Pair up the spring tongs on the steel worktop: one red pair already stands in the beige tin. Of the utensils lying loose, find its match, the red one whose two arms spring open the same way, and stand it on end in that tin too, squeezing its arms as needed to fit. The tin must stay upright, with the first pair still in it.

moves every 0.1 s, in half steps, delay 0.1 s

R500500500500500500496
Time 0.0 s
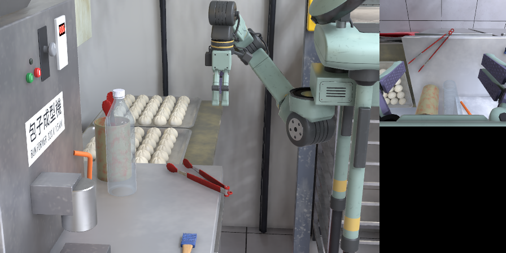C518 R524621689500600500489500401120e550597767

R494506508
R481516522500504500492
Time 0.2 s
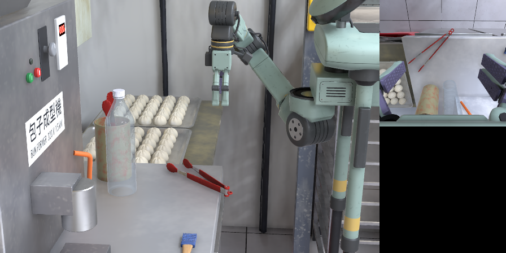C518 R523621689500600500489500401116e550598767

R468530538500510500500
R461540548500520500495
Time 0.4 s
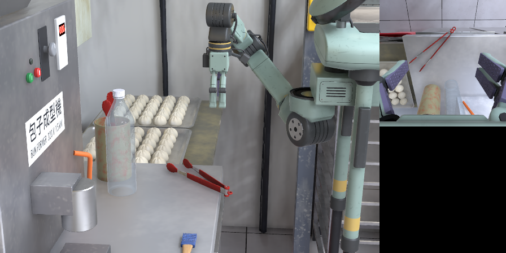C518 R520624693500600500486500401111e550601769

R457546551499528502500
R457550551501534503495
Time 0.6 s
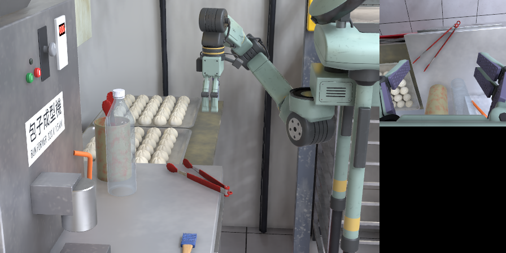C518 R517628697500600500479500402107e551603771

R458554549501536503500e528518526
R462554545502534501495e527516523
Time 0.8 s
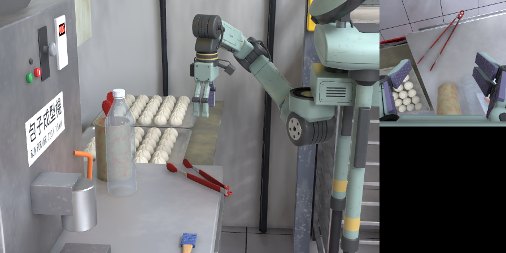C518 R511635704499600500463500407103e555607776

R469554539501534503500
R471556535501536503495
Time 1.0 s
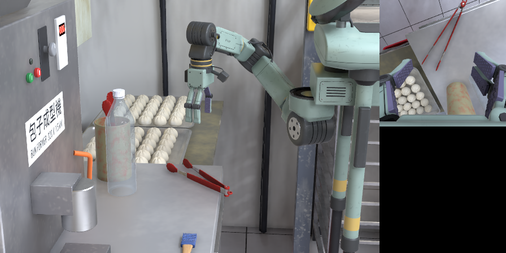C518 R508641708499600500452500412100e557609778

R474556532501536503500
R476558529502534501495
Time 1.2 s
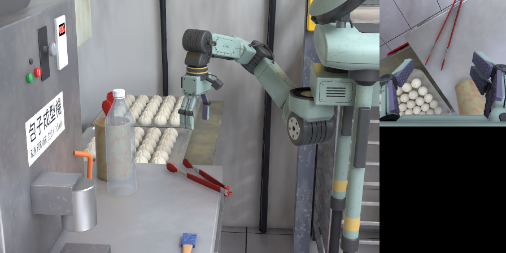C518 R505647712499600501441500419096e559610780

R479562523502534501500
R482564520501536503495
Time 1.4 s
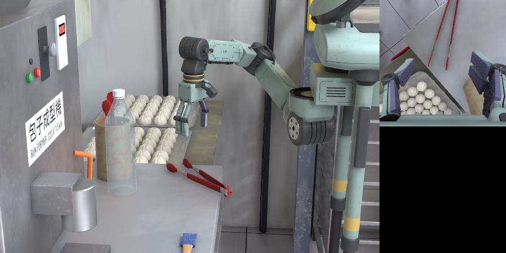C518 R503652714499600502433501425092e560611780

R486568516501530503500
R490570513499518502495
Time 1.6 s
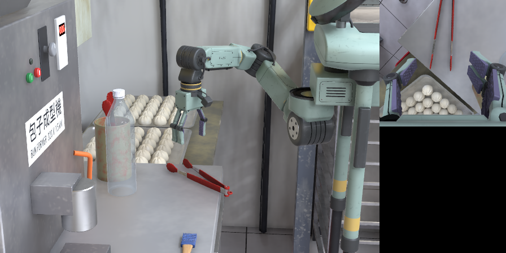C518 R501661716499600502423500436088e561614782

R494562508499510502500e505520509
R498548505e504514506
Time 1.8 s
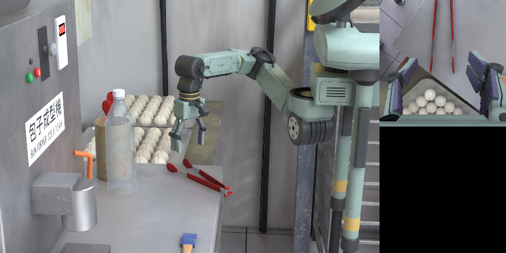C518 R500668717499600502420500440084e561616783

R499528502
hold
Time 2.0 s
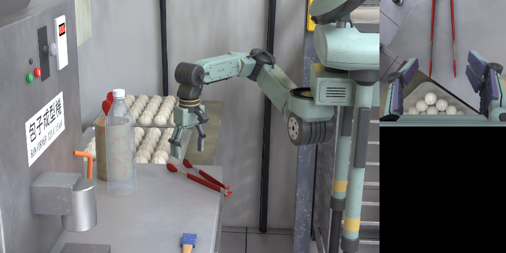C518 R500671717498600502420500440084e561617783

hold
hold
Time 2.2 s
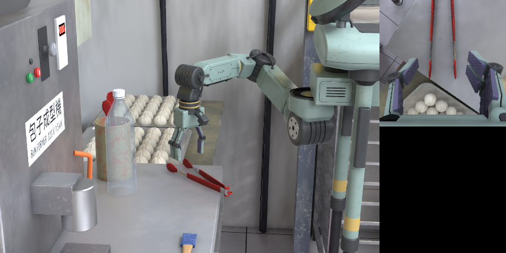C518 R500672717498600502420500440084e561618783

R501504498
R500522500
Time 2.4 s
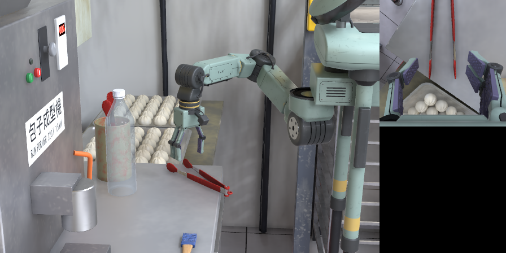C518 R500672717498600502420500440084e561618783

R500542500
R500548500
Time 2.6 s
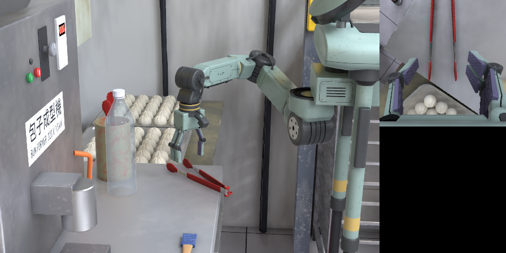C518 R500676717498600502420500440084e561620784

R500544500500500500476
R500536500
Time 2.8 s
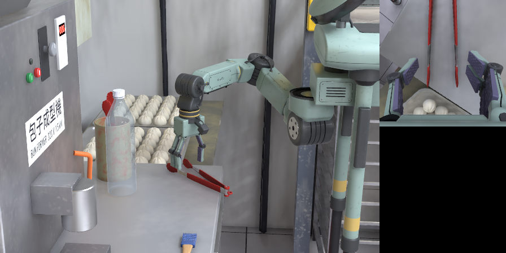C518 R500681717498600502420500440083e560622784

R500528500
R503516499
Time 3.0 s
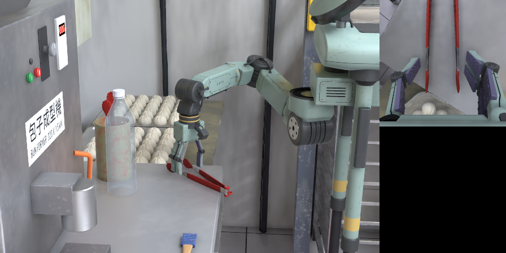C518 R500684717498600502420500440070e560623785

hold
hold
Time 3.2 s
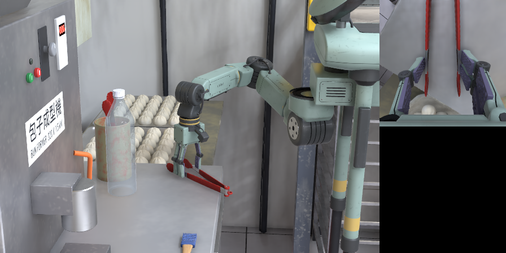C518 R500685717498600502420500440060e560623785

R500500500500500500490
R500500500500500500490
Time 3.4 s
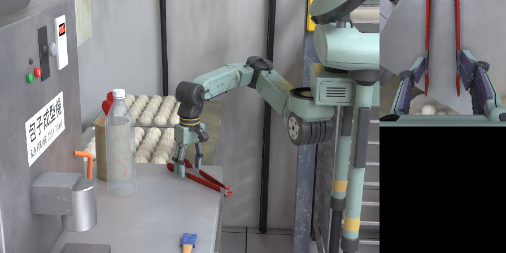C518 R500685717498600502420500440060e560623785

R500500500500500500490
R500500500500500500490
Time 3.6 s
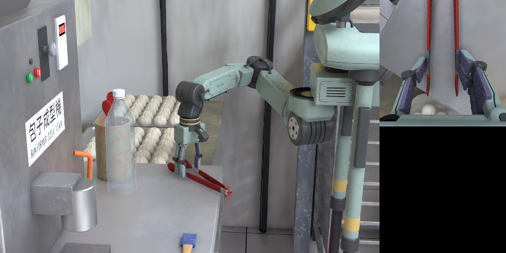C518 R500685717498600502420500440050e560623785

R500500500499500497490
R498500499498500499490
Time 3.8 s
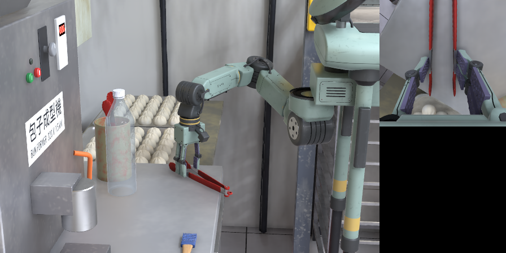C518 R500685717498600502420500440044e560623785

R500502500500500500490
R500502500500500500490
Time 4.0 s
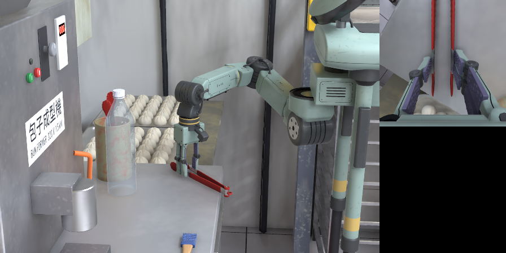C518 R500685717498600502420500440034e560624785

R500500500500500500490
R500500500500500500490
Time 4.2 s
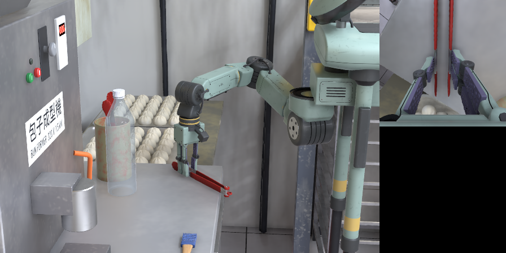C518 R500685717499600502420500440028e560624785

R500500500500500500490
R500500500500500500490
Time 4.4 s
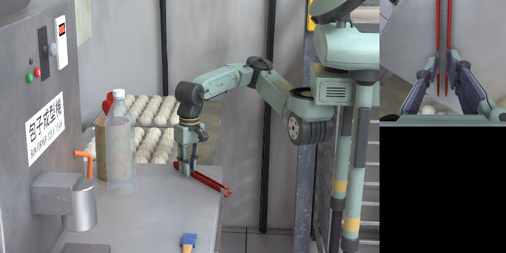C518 R500685717499600502420500440018e560624785

R500500500500500500491
R500500500500500500493
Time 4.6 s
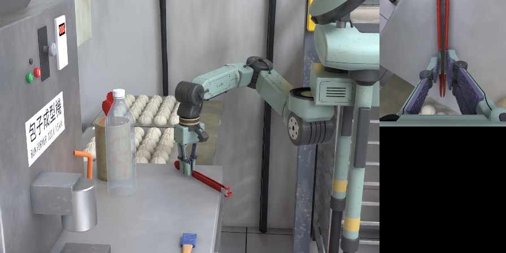C518 R500685717499600502420500440009e560624785

R500500500500500500495
R500498500500500500495
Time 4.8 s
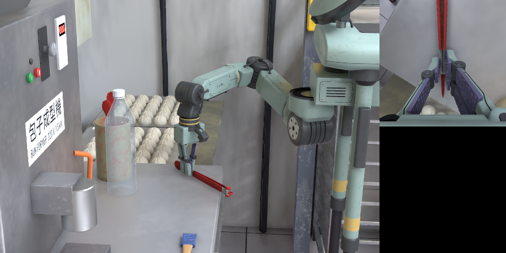C518 R500685717499600502420500440009e560624785

R500498500500500500495
hold
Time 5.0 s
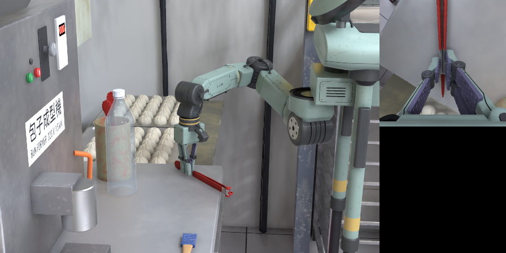C518 R500685717498600502420500440009e560624785

R500500500
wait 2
R497476501
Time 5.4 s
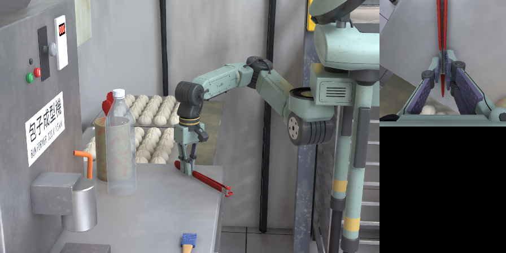C518 R500685717499600502420500440009e560624785

R496450500502498501500
R490424502506494505500
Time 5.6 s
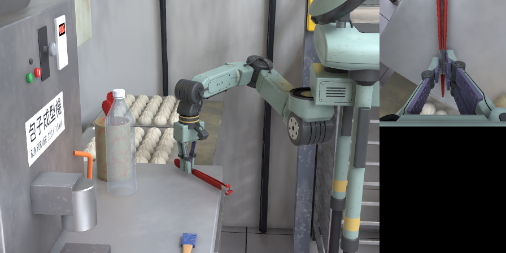C518 R500680717498600502420500439009e560621784

R486412502511490509500
R481412503518484514500
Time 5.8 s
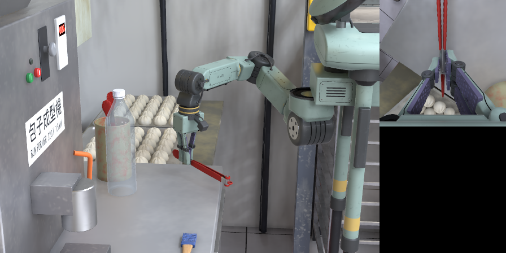C518 R498671718495600506423499437009e560616783

R479420504522480519500
R479430504522478519500
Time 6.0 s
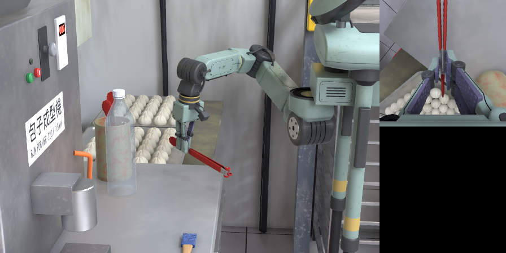C518 R497664718489599511426500433009e560613781

R478434505521478521500
R476436505522478525500e505476489
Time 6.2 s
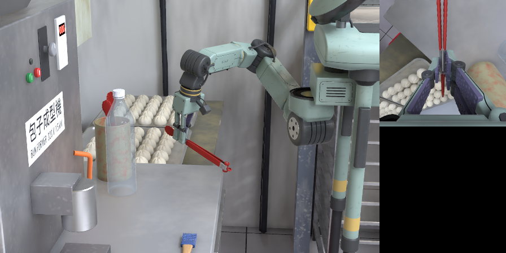C518 R494655719478596520434500425009e561607778

R476434505520478524500e495500498
R474434504520478524500e496502500
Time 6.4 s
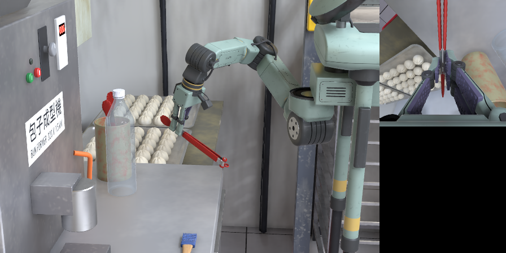C518 R491648719467591525440500420009e561606778

R472436505517480525500
R474434504516480527500
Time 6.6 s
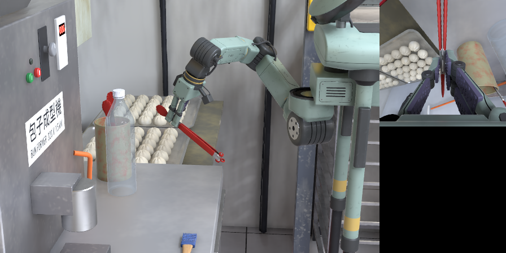C518 R488641719457586528446501416009e561605778

R473432506516478527500
R473436506516478529500
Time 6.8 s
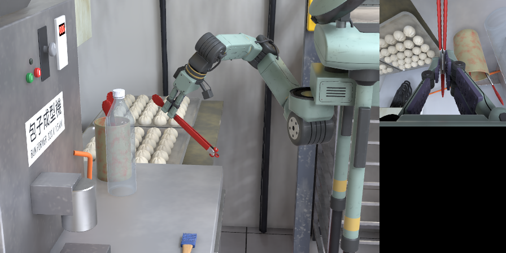C518 R485634720447580529453501412009e563604778

R472436505513478530500
R472436503511478529500
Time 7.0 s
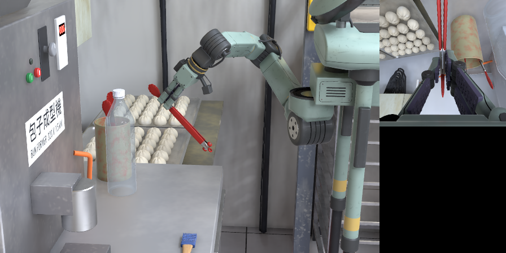C518 R482627720436572528461501408009e566605779

R472436505513476530500
R472438503510478531500
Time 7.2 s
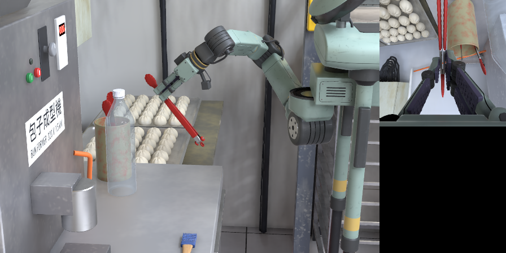C518 R480622721429566526466501406009e567605780

R472440503508478532500
R472442503508478532500
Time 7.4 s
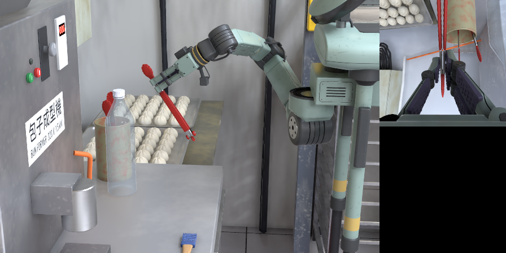C518 R476613721418554521476501403009e570609783

R474444504508478532500
R474446504506476531500
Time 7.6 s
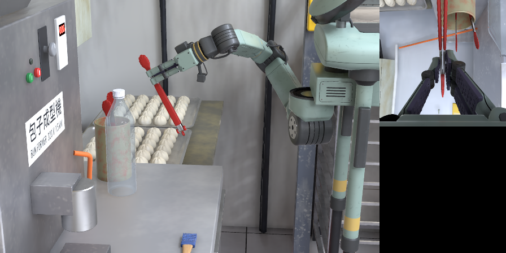C518 R473608722411543515484502401009e572613785

R473448501503476532500
R472454503501478531500e513550519
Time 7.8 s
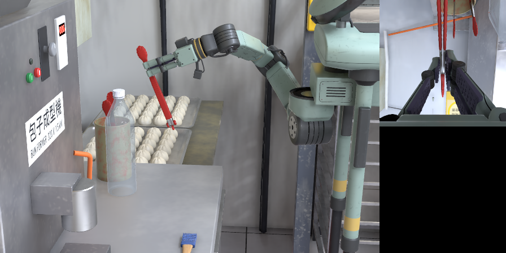C518 R471603722407535510490502400009e572615786

R473456501500478533500e510554518
R473458501500478533500
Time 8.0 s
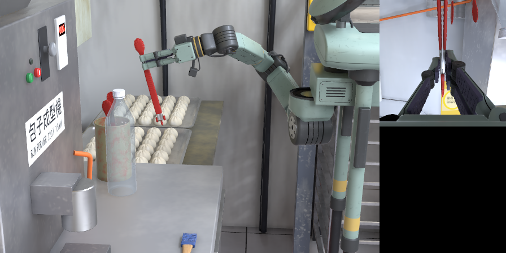C518 R467597722402521500500502400009e574623789

R471460500499480532500
R459460499498484530500
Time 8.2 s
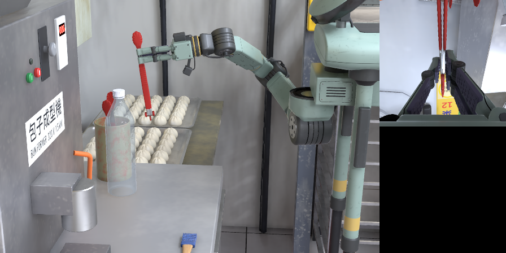C518 R465594722401512494506502400009e574627790

R449460497498488523500
R449476497499492513500
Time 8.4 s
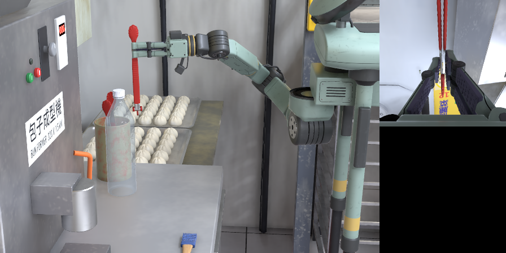C518 R460590722401502489511502401009e571633790

R458490496
R477498498499500502500
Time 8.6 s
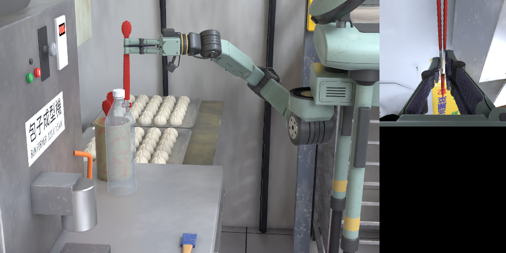C518 R454587722401499486514502401009e566634789

hold
hold
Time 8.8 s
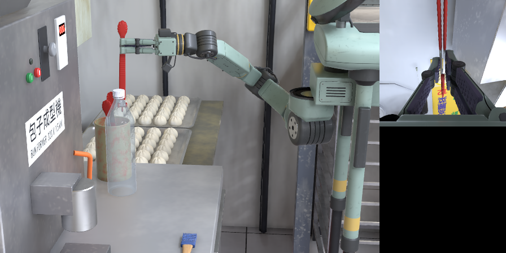C518 R453587721401498486514502401009e565634789

hold
R500514500499500506500
R500528500500500511500
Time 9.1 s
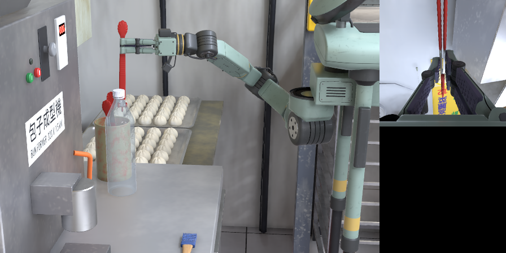C518 R453587721401498487513502401009e565636789

R500538500500500511500
R501540498499500506500
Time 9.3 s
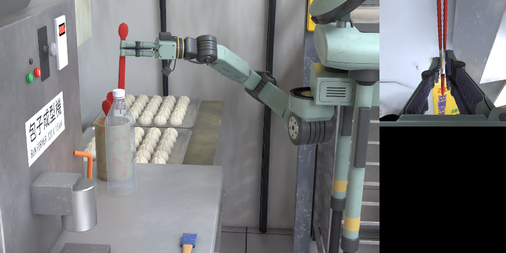C518 R453591722401493487513503401009e565642789

R501546498
R500552500
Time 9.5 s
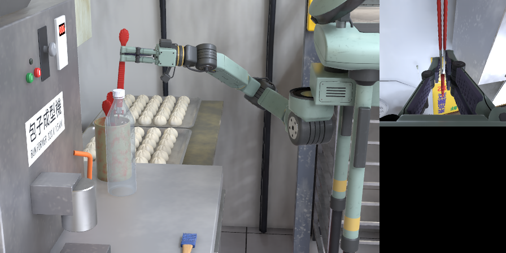C518 R453595721401491487513503401009e565645789

R499566497502500501500
R501580494506500501500
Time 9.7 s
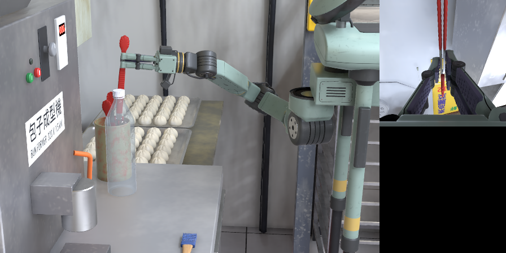C518 R453602721401491487513503401009e565653790

R501586494506500501500
R500588496504500500500
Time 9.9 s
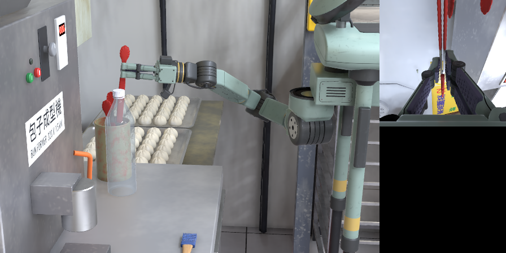C518 R453611721401491486513506401009e567660789

R500584496
R499576497
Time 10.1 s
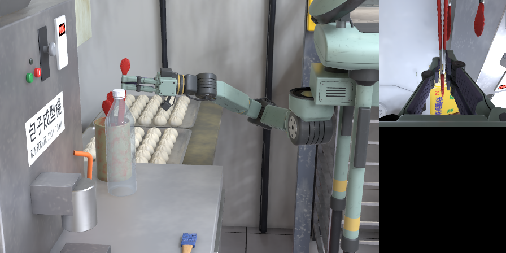C518 R453620720401491486513507401009e569668788

R497562497503500499500e511560485
R495550496503500497500e504554482
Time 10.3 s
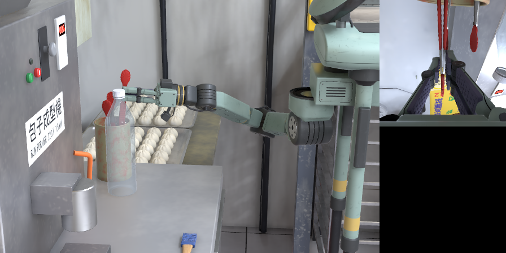C518 R453628720401491486513507401009e570675786

R494536493e497542483
R494528493502500496500e495532487
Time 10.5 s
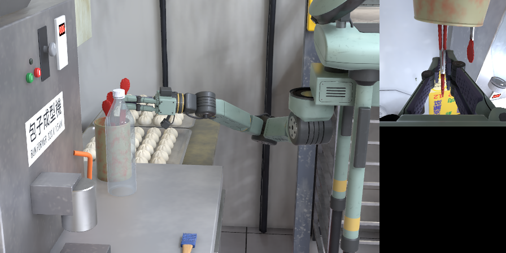C518 R453633719401492486513508401009e570680784

R495522496503500497500e498522490
R498516499
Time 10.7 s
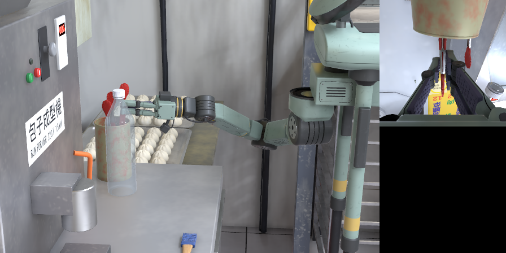C518 R452635719401493486513509401009e569681784

R500508500
hold
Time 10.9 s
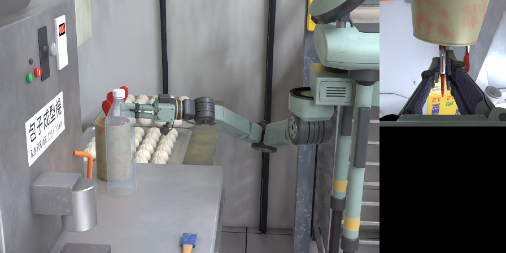C518 R452637719401494486513510401009e570683783

hold
hold
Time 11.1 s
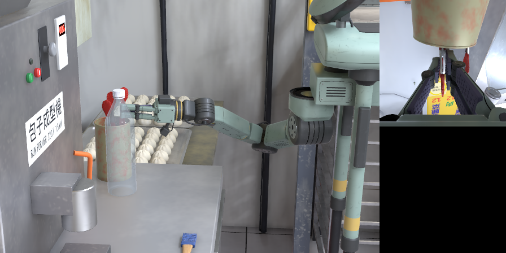C518 R452637718401494486513510401009e570683783

R500500500500500500540
R500500500500500500540
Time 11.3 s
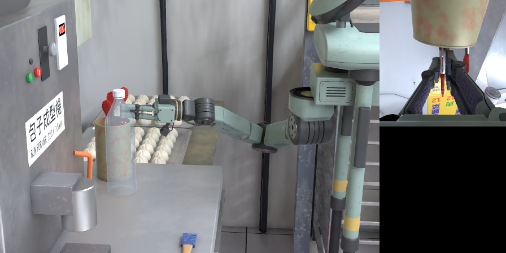C518 R452637718401494486513510401011e570683783

R500500500500500500540
R500500500500500500540
